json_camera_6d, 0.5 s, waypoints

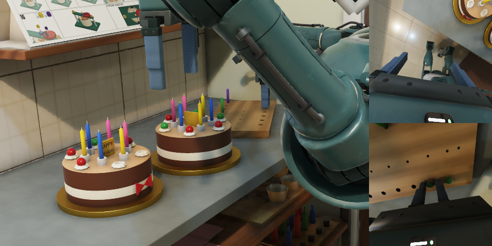R 243 -60 1629, 6 96 27, 22 -27 94, 26. L -14 -74 796, 6 96 27, 38 -27 88, 110. Base. Camera 427, -6 -96 -27
{"right": {"position": [0.243, -0.060, 1.629], "rotation": [-0.973, -0.008, 0.232, 0.225, -0.273, 0.935], "gripper": 0.026}, "left": {"position": [-0.014, -0.074, 0.796], "rotation": [-0.921, -0.048, 0.386, 0.385, -0.269, 0.883], "gripper": 0.110}, "base": [0.000, 0.000, 0.000]}

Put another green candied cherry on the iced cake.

{"right": {"position": [0.242, -0.059, 1.629], "rotation": [-0.973, -0.008, 0.231, 0.224, -0.273, 0.936], "gripper": 0.022}, "left": {"position": [-0.013, -0.074, 0.796], "rotation": [-0.921, -0.049, 0.386, 0.385, -0.268, 0.883], "gripper": 0.110}, "base": [0.000, 0.000, 0.000]}
